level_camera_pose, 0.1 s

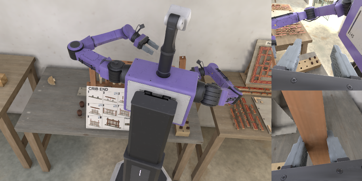R 423 1037 1249, -92 40 2, 1 -2 100, 40. L 164 752 1146, 83 25 -50, -52 -1 -86, 60. Base. Camera 1276, 5 69 72, 100 -7 0
R606759562408540502501498600040 L541688537583525450448499414060 B500500500

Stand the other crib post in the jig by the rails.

R601771561403525504504500600030
